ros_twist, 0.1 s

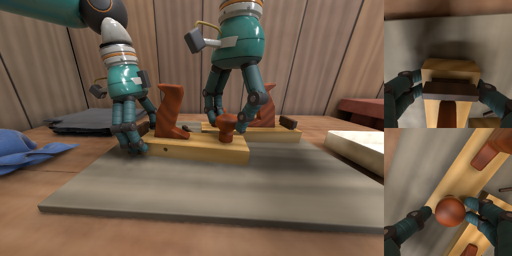R 418 -98 89, 0 2 -100, 93 37 0, 46, tips 0 -32 145, 12 32 147, -12 31 147. L 466 65 36, -6 -20 -98, 97 -26 0, 62, tips 0 42 145, 12 -37 146, -12 -38 146. Base. Head -5 20. Camera 189 -9 156, 94 -9 -34, -10 -100 0

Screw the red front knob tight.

right_twist: {linear: {x: 0.003, y: 0.001, z: -0.003}, angular: {x: 0.00, y: -0.04, z: 2.08}}
right_gripper: {position: 0.046}
right_thumb: {thumb_x: 0.000, thumb_y: 0.000, thumb_z: 0.000}
right_index: {index_x: 0.000, index_y: 0.000, index_z: 0.000}
right_middle: {middle_x: 0.000, middle_y: 0.000, middle_z: 0.000}
left_twist: {linear: {x: 0.000, y: 0.000, z: 0.000}, angular: {x: 0.00, y: 0.00, z: 0.00}}
left_gripper: {position: 0.048}
left_thumb: {thumb_x: 0.000, thumb_y: 0.000, thumb_z: 0.000}
left_index: {index_x: 0.000, index_y: 0.000, index_z: 0.000}
left_middle: {middle_x: 0.000, middle_y: 0.000, middle_z: 0.000}
cmd_vel: {linear: {x: 0.000, y: 0.000}, angular: {z: 0.00}}
head: {pan: 0.00, tilt: 0.00}
